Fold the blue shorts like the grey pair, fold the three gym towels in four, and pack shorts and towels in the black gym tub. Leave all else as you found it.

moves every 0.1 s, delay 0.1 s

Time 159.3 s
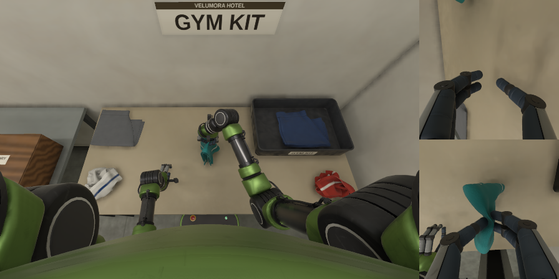C564 R497698340500600505600500503002t500490644i512510646m488509646e548653258 L442739313507574567500567426024t500521645i512480646m488480646e448649211 E500564

R501488502
hold
hold
hold
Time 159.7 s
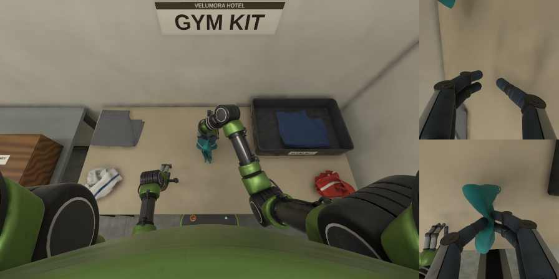C564 R497693341500600507600500504002t500490644i512510646m488509646e547652260 L442739313507574567500567426024t500521645i512480646m488480646e448649211 E500564

hold
hold
hold
R501499499501500500500
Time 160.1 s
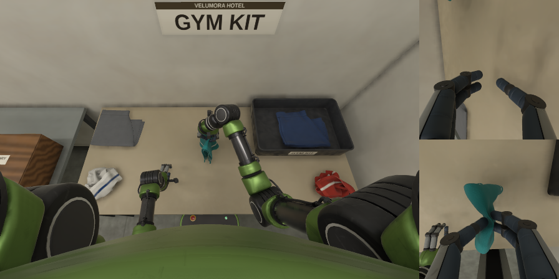C564 R497693341500600506600500504002t500490644i512510646m488509646e547652260 L442739313507574567500567426024t500521645i512480646m488480646e448649211 E500564

hold
hold
R500500499
hold
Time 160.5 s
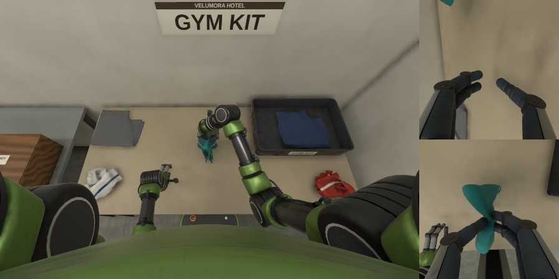C564 R498693341500600507600500504002t500490644i512510646m488509646e547653259 L442739313507574567500567426024t500521645i512480646m488480646e448649211 E500564

hold
hold
hold
hold
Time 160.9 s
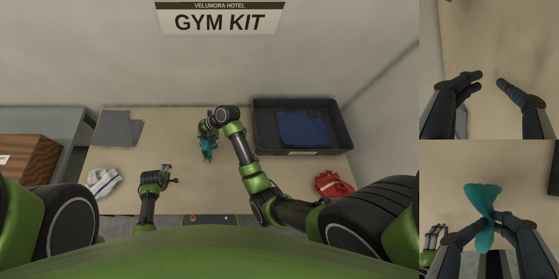C564 R497693341500600507600500504002t500490644i512510646m488509646e547653259 L442739313507574567500567426024t500521645i512480646m488480646e448649211 E500564

hold
hold
hold
hold
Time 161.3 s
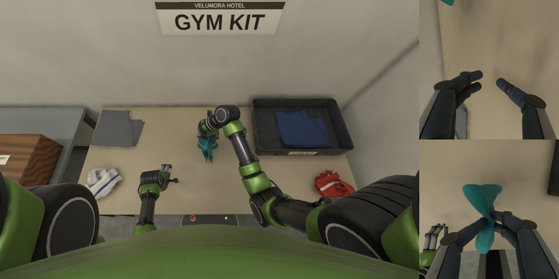C564 R497693341500600507600500504002t500490644i512510646m488509646e547653259 L442739313507574567500567426024t500521645i512480646m488480646e448649211 E500564

hold
hold
hold
hold
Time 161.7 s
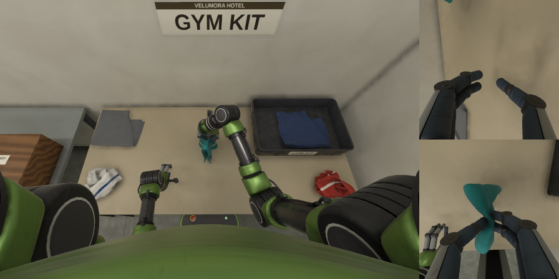C564 R497693341500600507600500504002t500490644i512510646m488509646e547653259 L442739313507574567500567426024t500521645i512480646m488480646e448649211 E500564

hold
hold
hold
hold
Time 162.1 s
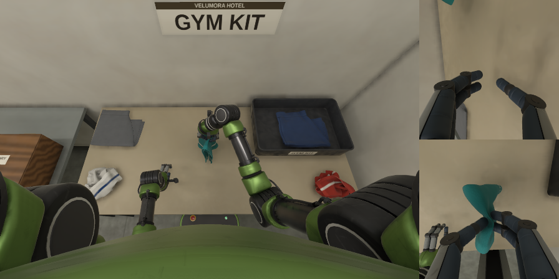C564 R497693341500600507600500504002t500490644i512510646m488509646e547653259 L442739313507574567500567426024t500521645i512480646m488480646e448649211 E500564

hold
hold
hold
hold
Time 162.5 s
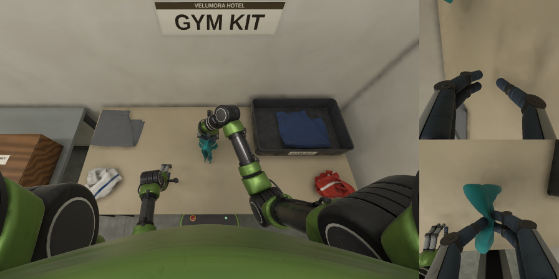C564 R497693341500600507600500504002t500490644i512510646m488509646e547653259 L442739313507574567500567426024t500521645i512480646m488480646e448649211 E500564

hold
hold
hold
hold
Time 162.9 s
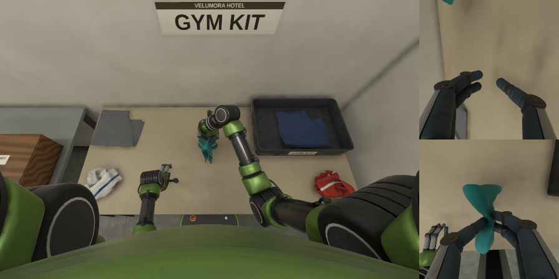C564 R497693341500600507600500504002t500490644i512510646m488509646e547653259 L442739313507574567500567426024t500521645i512480646m488480646e448649211 E500564

hold
hold
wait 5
R501496500501499500500
R502494501502497500500
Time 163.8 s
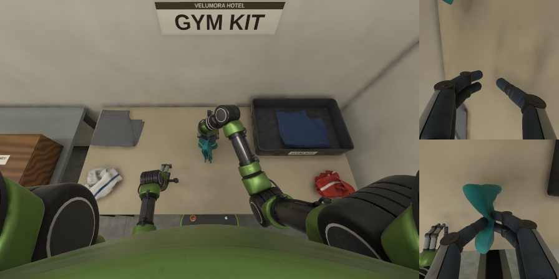C564 R497693341500600507600500504002t500490644i512510646m488509646e547653259 L442739313507574567500567426024t500521645i512480646m488480646e448649211 E500564

R503490503503496500500
R503489505504495500500
R504486507505494499500
R505484508506492499500
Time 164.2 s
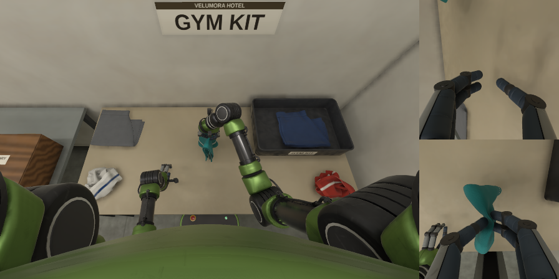C564 R498690343500599511600499509002t500490644i512510646m488509646e547652260 L442739313507574567500567426024t500521645i512480646m488480646e448649211 E500564

R507482509508491499500
R508481510509490498500
R510480512510489498500t500529482
R511479514510488497500
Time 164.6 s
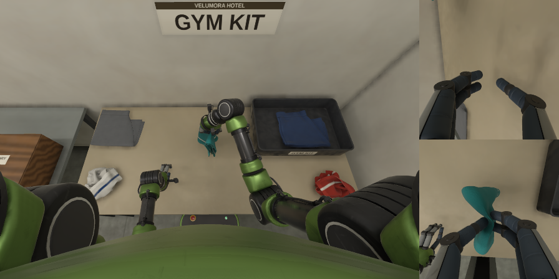C564 R500684346500598520598496519002t500490644i512510646m488508646e547652261 L442739313507574567500567426024t500521645i512480646m488480646e448649211 E500564

R513480516511487497500i500477488
R515481518511487496500
R517484520511486495500
R519486522511485494500m500478488
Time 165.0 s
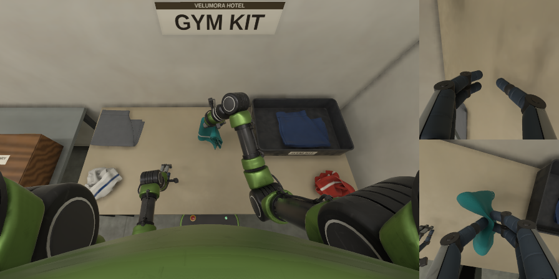C564 R505678353500595532594489533001t500491644i512509646m488508646e547652263 L442739313507574567500567426024t500521645i512480646m488480646e448649211 E500564

R522489523512485494500
R526491524512485493500
R529492525512485492500
R532493526511485490500
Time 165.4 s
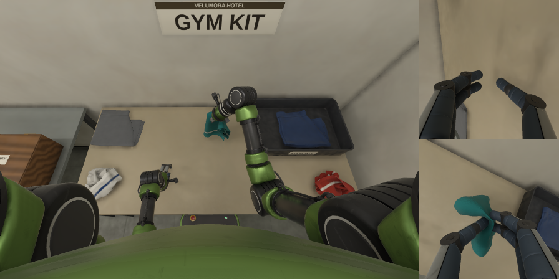C564 R513674361500589545585477547000t500491644i512509646m488508645e548651266 L442739313507574567500567426024t500521645i512480646m488480646e448649211 E500564

R534494525510485490500
R537496525509485490500
R538496524509485490500
R538496523508485489500
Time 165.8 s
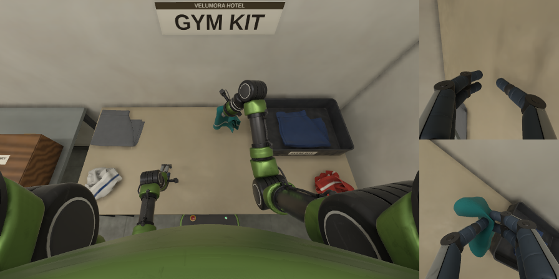C564 R524672371500583555572462557000t500491644i512509646m488508645e549650270 L442739313507574567500567426024t500521645i512480646m488480646e448649211 E500564

R538496521508486489500
R538496521507486490500
R538496520506487490500
R537496520506488491500
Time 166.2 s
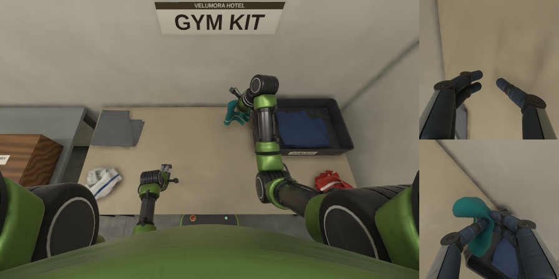C564 R537671379500578562557449565000t500492644i512509646m488508645e552649274 L442739313507574567500567426024t500521645i512480646m488480646e448649211 E500564

R536495520506489491500
R535494520506489491500
R537494520506490491500
R540494520506490491500
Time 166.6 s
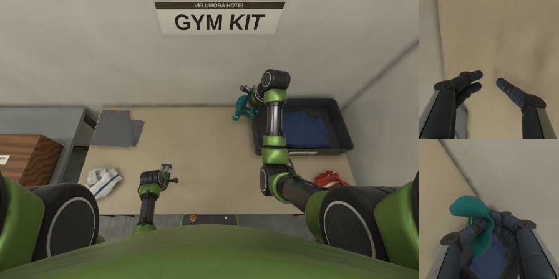C564 R550669387499574568542439567000t500492644i512509646m488508645e555647279 L442739313507574567500567426024t500521645i512480646m488480646e448649211 E500564

R542496520506490490500
R544496521506490490500
R545498520505490490500
R545498519504490490500
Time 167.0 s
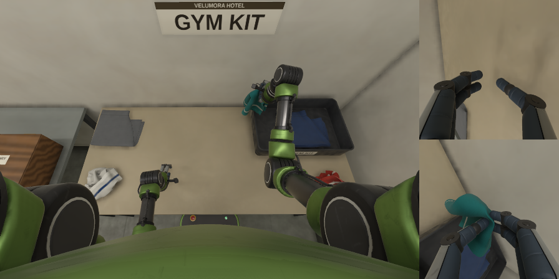C564 R564668394498569572527431567000t500492644i512509646m488508645e559644284 L442739313507574567500567426024t500521645i512480646m488480646e448649211 E500564

R544500518503491490500
R543501517503492490500
R540503516502493490500
R537504515501494491500
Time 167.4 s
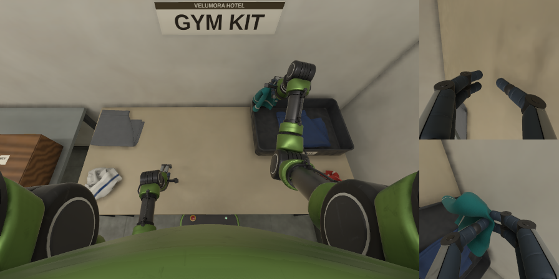C564 R577668400498567574513427567000t500492644i512509646m488508645e564641289 L442739313507574567500567426024t500521645i512480646m488480646e447649211 E500564

R531506515500495493500
R526508516500496494500
R519511516
R512515516499499497500
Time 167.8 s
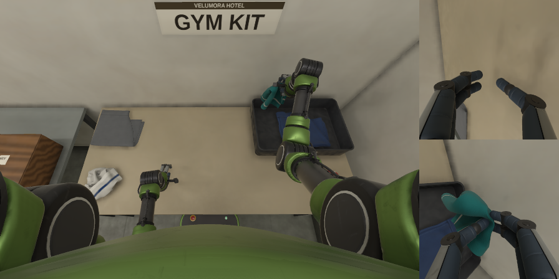C564 R590671407499567575501425567000t500492643i512509646m488508645e568637294 L442739313507574567500567426024t500521645i512480646m488480646e447649211 E500564

R506522516
R502529515498500499500
R499534512497500499500
R498533508497500500500
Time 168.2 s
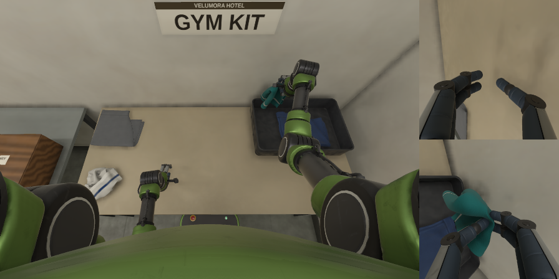C564 R592680413499568573500427568000t500492644i512509646m488508645e570633300 L442739313507574567500567426024t500521645i512480646m488480646e447649211 E500564

R498530505497500500500
R498525503497500500500
R499520502
R499517501498499499500
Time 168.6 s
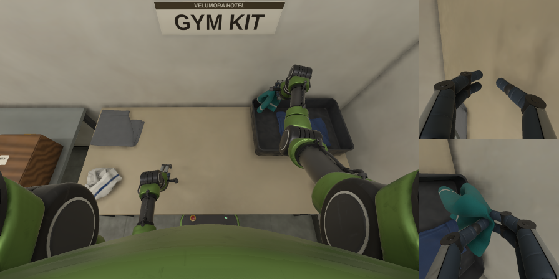C564 R592690415499571571500429571000t500492644i512509646m488508645e571629304 L442739313507574567500567426024t500521645i512480646m488480646e447649210 E500564

R499514500498499499500
R499511499
R499509498499500500500
R500507498499500500500
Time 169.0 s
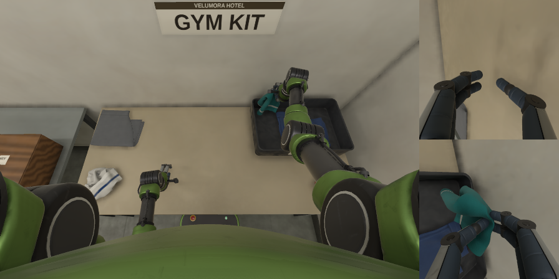C564 R592695416499572569499431572000t500492644i512509646m488508645e571626307 L442739313507574567500567426024t500521645i512480646m488480646e447649210 E500564

hold
hold
hold
R499499499
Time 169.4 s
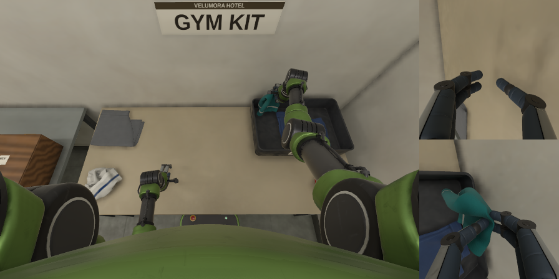C564 R592697415499573569500431573000t500492644i512509646m488508645e571624308 L442739313507574567500567426024t500521645i512480646m488480646e447649210 E500564

hold
hold
hold
hold
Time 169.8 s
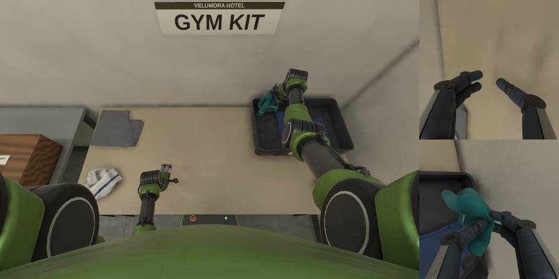C564 R592697416499573569499431573000t500492644i512509646m488508645e571624308 L442739313507574567500567426024t500521645i512480646m488480646e447649210 E500564

hold
hold
hold
hold
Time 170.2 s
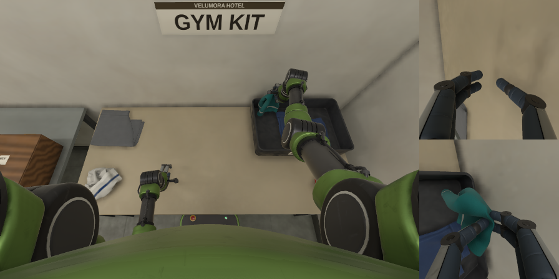C564 R592697416499573569499431573000t500492644i512509646m488508645e571624308 L442739313507574567500567426024t500521645i512480646m488480646e447649210 E500564

hold
hold
hold
hold
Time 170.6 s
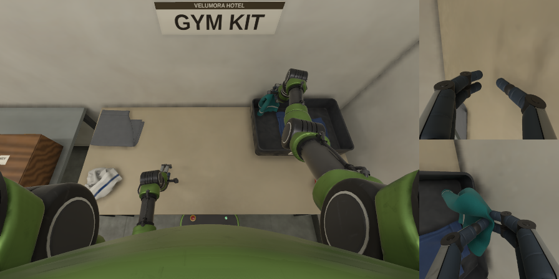C564 R592697416499573569499431573000t500492644i512509646m488508645e571624308 L442739313507574567500567426024t500521645i512480646m488480646e447649210 E500564

hold
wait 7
R498500498
R496502499
R493505499
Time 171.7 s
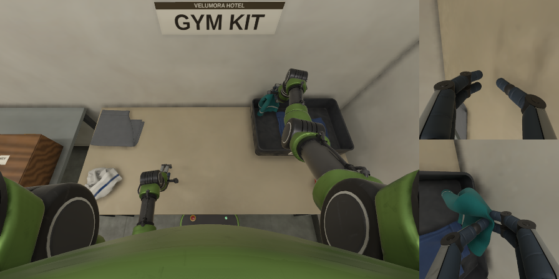C564 R592697416499573569500431573000t500492644i512509646m488508645e571624308 L442739313507574567500567426024t500521645i512480646m488480646e447649210 E500564

R492507499499500500500
R492509498498500500500
R493510498
R496512496498499500500
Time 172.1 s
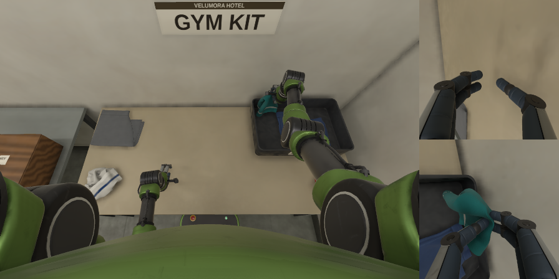C564 R589700416499573568500432573000t500492644i512509646m488508645e570623310 L442739313507574567500567426024t500521645i512480646m488480646e447649210 E500564

R499513492498499500500
R501513487498499500500
R502513482498499500500
R502513480498499501500
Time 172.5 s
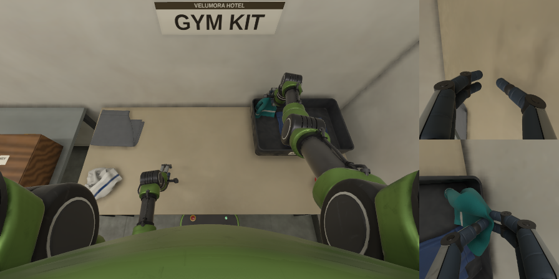C564 R589705414499575566499434575000t500492644i512509646m488508645e571622310 L442739313507574567500567426024t500521645i512480646m488480646e447649210 E500564

R502513480498499501500
R502513481497499501500
R501513482
R501513483497499500500
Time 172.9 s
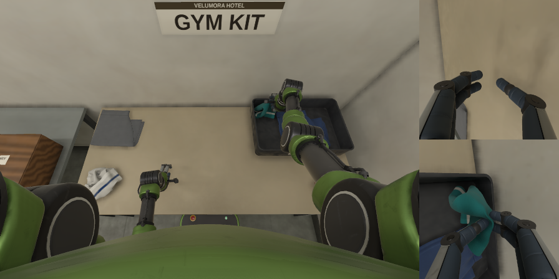C564 R590710408497577564500436577000t500492644i512509646m488507645e571627306 L442739313507574567500567426024t500521645i512480646m488480646e447649210 E500564

R501514483497499500500
R501513483497499501500
R501514482497499501500
R501513483
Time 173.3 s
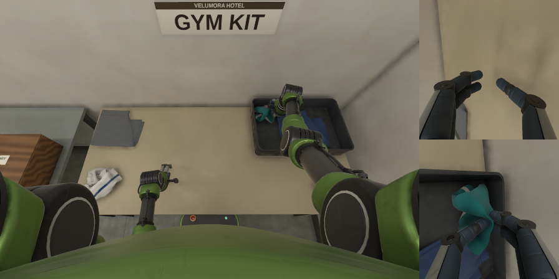C564 R590715402496579561499439579000t500492644i512509646m488507645e571629303 L442739313507574567500567426024t500521645i512480646m488480646e447649210 E500564

R501513483497499500500
R500514483497499501500
R500513483497499501500
R500513483497499501500
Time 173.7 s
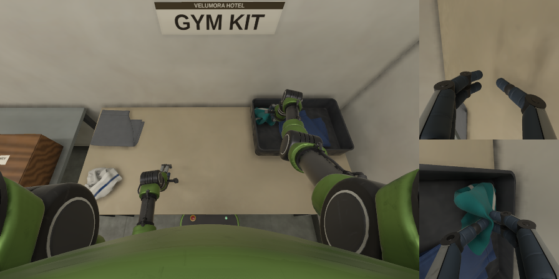C564 R591720397495581559499441581000t500492644i512509646m488507645e571631301 L442739313507574567500567426024t500521645i512480646m488480646e447649211 E500564

R500513483497499501500
R500513483497499501500
R500513483497499501500
R500512484497499501500
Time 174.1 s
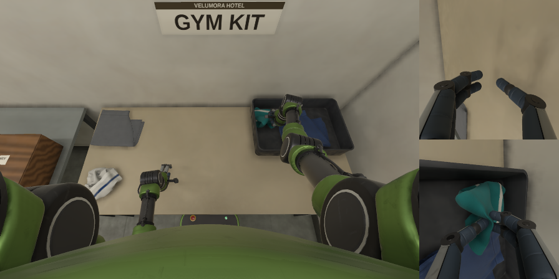C564 R591725391493583556499444583000t500492644i512509646m488507645e572633299 L442739313507574567500567426024t500521645i512480646m488480646e447649211 E500564

R501510485497499501500
R500509487497499501500
R500507489m500479489
R499505492
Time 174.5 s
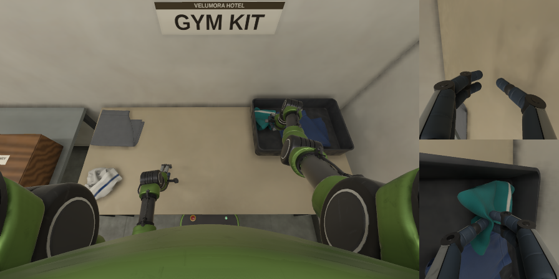C564 R591729386491585553499447585000t500492644i512509645m488507645e572634298 L442739313507574567500567426024t500521645i512480646m488480646e447649211 E500564

R500503494499500500500
R500502496
hold
R499499498
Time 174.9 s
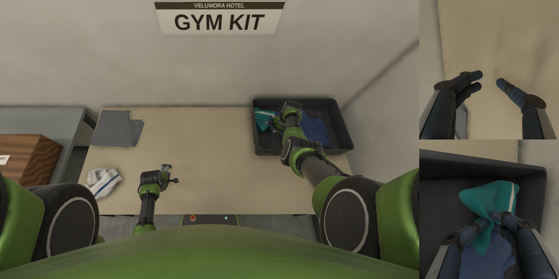C564 R591731384491585552499448586000t500492644i512509645m488507645e572634297 L442739313507574567500567426024t500521645i512480646m488480646e447649211 E500564

hold
hold
hold
hold
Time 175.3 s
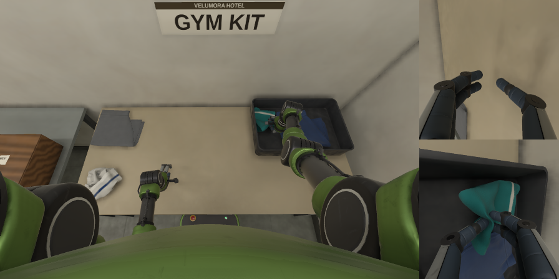C564 R591731384491585551499448586000t500492644i512509645m488507645e572634297 L442739313507574567500567426024t500521645i512480646m488480646e447649211 E500564

hold
hold
R499498498
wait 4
R499501497499499500500
R500504495499499501500
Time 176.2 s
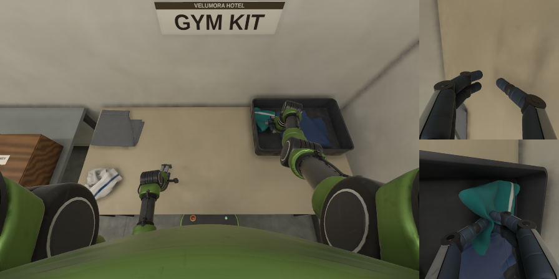C564 R591731384491585551499448586000t500492644i512509645m488507645e572635297 L442739313507574567500567426024t500521645i512480646m488480646e447649211 E500564

R500508491498499501500
R501510488498499501500
R501512486497499501500
R502512485497499501500
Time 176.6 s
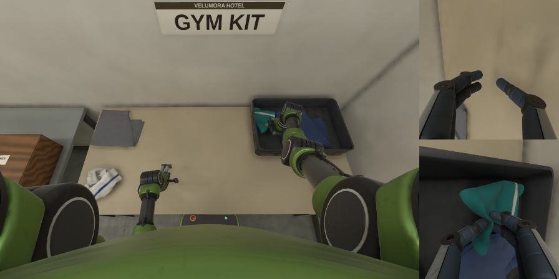C564 R591733381490586550499450587000t500492644i512509645m488507645e573634297 L442739313507574567500567426024t500521645i512480646m488480646e447649211 E500564

R501513484496499502500
R501512483496499502500
R501511483496499501500
R501511482496499501500
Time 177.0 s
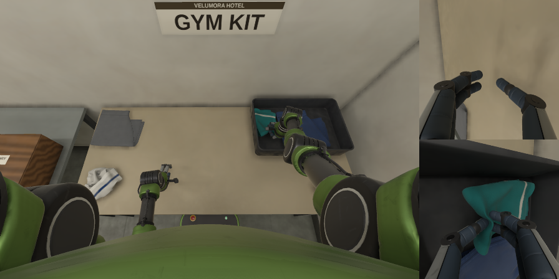C564 R592738377487588546499453589000t500492644i512509645m488507645e574632299 L442739313507574567500567426024t500521645i512480646m488480646e447649211 E500564

R501511482496499501500
R501510481496500501500
R501509482496500500500
R501508482497500500500
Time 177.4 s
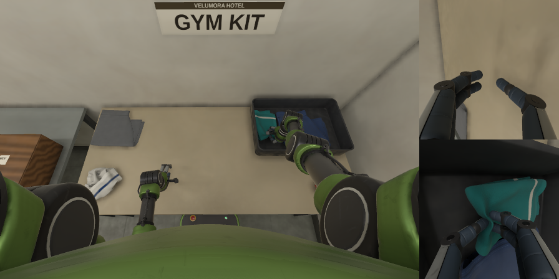C564 R592743371486590542499458591000t500492644i512509645m488507645e576631300 L442739313507574567500567426024t500521645i512480646m488480646e447649211 E500564

R500506485497499500500
R500505488
hold
hold
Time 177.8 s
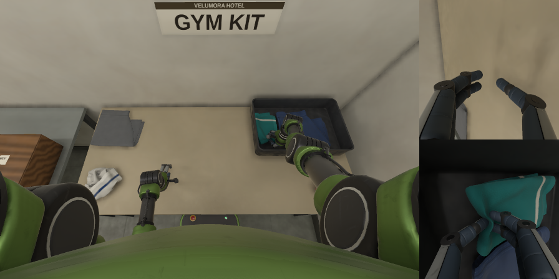C564 R592745366486591539499461592000t500492644i512509645m488507645e576632298 L442739313507574567500567426024t500521645i512480646m488480646e447649211 E500564

hold
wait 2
R500497500
R500495502
R500493505501500500500
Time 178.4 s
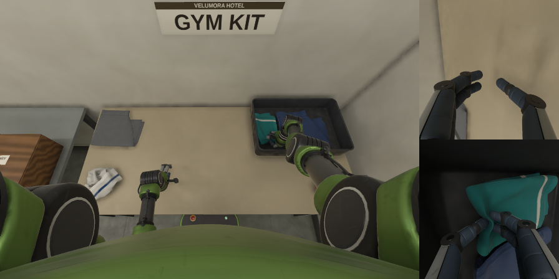C564 R593746365486591538499461592000t500492644i512509645m488507645e576632298 L442739313507574567500567426024t500521645i512480646m488480646e447649211 E500564

R499491506
R499489507502501499500
R499488508
R499486510502501498500
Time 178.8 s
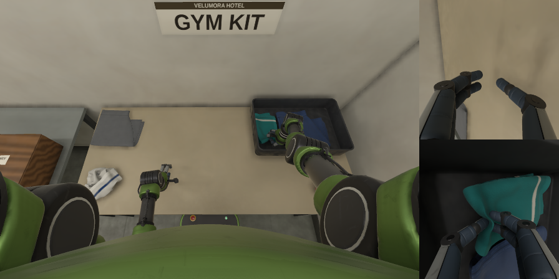C564 R593743368486591539499460592000t500492644i512509645m488507645e575633297 L442739313507574567500567426024t500521645i512480646m488480646e447649211 E500564

R499485512503501498500
R499483512
R500481513504501499500
R500478514504501499500
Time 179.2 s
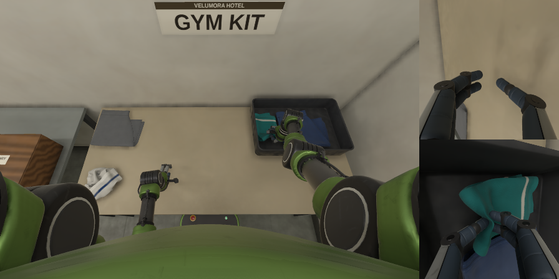C564 R593739372489590542500458591000t500492644i512509645m488507645e574636295 L442739313507574567500567426024t500521645i512480646m488480646e447649211 E500564

R500477514505501498500
R500474515505501498500
R501471516506501498500
R501469516506501498500
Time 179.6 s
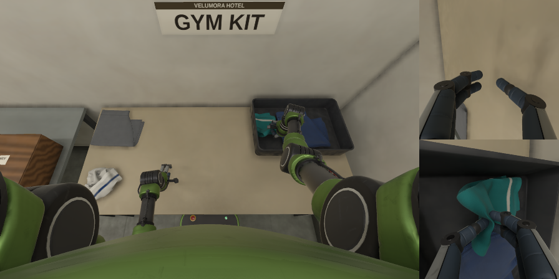C564 R593731377491588547500453588000t500492644i512509645m488507645e572638292 L442739313507574567500567426024t500521645i512480646m488480646e447649211 E500564

R501467516507501498500
R501465516507500498500
R500464514508500499500
R500462513508501499500
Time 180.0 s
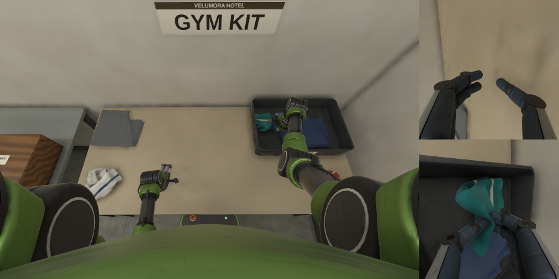C564 R593720383493584553500447585000t500492644i512509645m488507645e570640289 L442739313507574567500567426024t500521645i512480646m488480646e447649211 E500564

R499462512508501499500
R498461510508501499500
R497461508508501498500
R496459507508501498500
